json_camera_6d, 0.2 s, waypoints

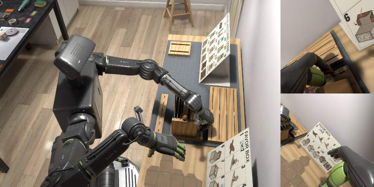R 95 225 1071, 7 67 74, 100 -10 -1, 96, tips 15 -12 123, 21 106 124, 4 106 125, -13 107 122, -28 104 102. L 331 179 1521, -13 60 79, -99 -10 -9, 0, tips 15 -41 124, 24 -54 126, 6 -55 125, -10 -41 61, -22 -40 55. Base. Camera 1332, -7 -67 -74
{"right": {"position": [0.095, 0.225, 1.071], "rotation": [-0.068, -0.737, 0.673, 0.995, -0.096, -0.005], "gripper": 0.096, "thumb": [0.015, -0.012, 0.123], "index": [0.021, 0.106, 0.124], "middle": [0.004, 0.106, 0.125], "ring": [-0.013, 0.107, 0.122], "little": [-0.028, 0.104, 0.102]}, "left": {"position": [0.331, 0.179, 1.521], "rotation": [-0.029, 0.794, -0.608, -0.990, -0.104, -0.090], "gripper": 0.000, "thumb": [0.015, -0.041, 0.124], "index": [0.024, -0.054, 0.126], "middle": [0.006, -0.055, 0.125], "ring": [-0.010, -0.041, 0.061], "little": [-0.022, -0.040, 0.055]}, "base": [0.000, 0.000, 0.000]}

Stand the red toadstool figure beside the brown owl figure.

{"right": {"position": [0.096, 0.225, 1.071], "rotation": [-0.068, -0.736, 0.673, 0.995, -0.097, -0.005], "gripper": 0.096, "thumb": [0.015, -0.012, 0.123], "index": [0.021, 0.106, 0.124], "middle": [0.004, 0.106, 0.125], "ring": [-0.013, 0.107, 0.122], "little": [-0.028, 0.104, 0.102]}, "left": {"position": [0.331, 0.183, 1.525], "rotation": [-0.030, 0.794, -0.607, -0.990, -0.106, -0.089], "gripper": 0.000, "thumb": [0.017, -0.045, 0.123], "index": [0.023, -0.050, 0.124], "middle": [0.006, -0.052, 0.124], "ring": [-0.010, -0.040, 0.062], "little": [-0.022, -0.040, 0.055]}, "base": [0.000, 0.000, 0.000]}
